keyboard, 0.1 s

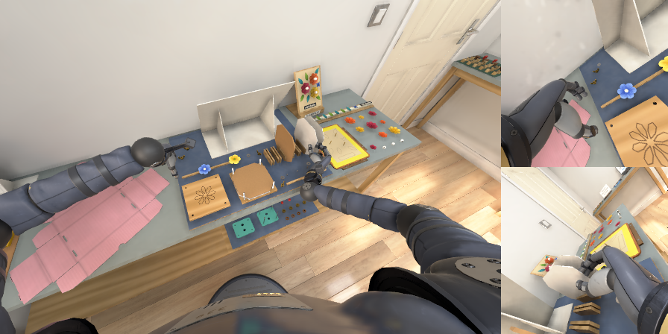R 272 582 545, -24 0 97, 97 1 24, 13, tips 15 33 125, 23 61 125, 7 61 126, -10 40 66, -21 39 59. L -279 536 402, 0 100 0, 39 0 -92, 66, tips 15 -6 125, 24 -87 125, 7 -88 125, -10 -40 66, -21 -39 60. Base. Head -8 53. Camera 679, 0 80 60, 100 0 0

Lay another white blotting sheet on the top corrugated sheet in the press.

R> d1 w1 x1
